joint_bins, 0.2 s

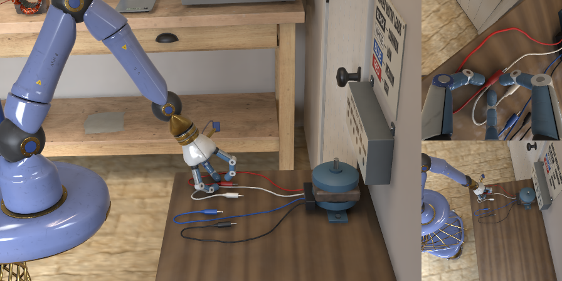R joints -43 27 -28 129 5 -1 82, 514 104 10, 49 -4 -87, 35 -91 24, 28, tips 0 -22 133, 19 11 133, -19 11 133. Torso joints 472. Base. Camera 592 -1232 885, -6 87 -49, 100 4 -6

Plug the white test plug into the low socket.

132 132 132 127 128 126 127 51 128 128 128 128 128 128 128 128 128 128 128 128 128
